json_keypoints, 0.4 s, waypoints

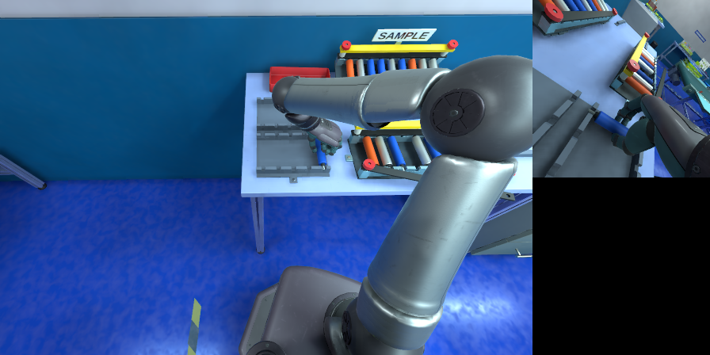R 482 178 22, 0 1 -100, 35 -94 -1, 20, tips 15 30 124, 24 64 126, 6 65 125, -10 40 65, -22 39 59. Base. Camera 7 178 573, 50 18 -85, 34 -94 0
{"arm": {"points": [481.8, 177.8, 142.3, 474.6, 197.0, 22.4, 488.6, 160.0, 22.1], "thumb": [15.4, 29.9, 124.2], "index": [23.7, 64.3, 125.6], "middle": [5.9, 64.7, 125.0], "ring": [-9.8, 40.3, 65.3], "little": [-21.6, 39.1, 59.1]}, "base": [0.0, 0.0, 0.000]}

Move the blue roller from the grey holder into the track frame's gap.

{"arm": {"points": [481.0, 177.4, 150.6, 476.8, 188.8, 30.6, 484.9, 167.3, 30.5], "thumb": [17.3, 51.2, 116.7], "index": [22.5, 53.5, 122.1], "middle": [6.0, 55.7, 121.2], "ring": [-9.8, 40.2, 61.2], "little": [-20.3, 40.1, 54.9]}, "base": [-0.1, 0.1, 0.000]}
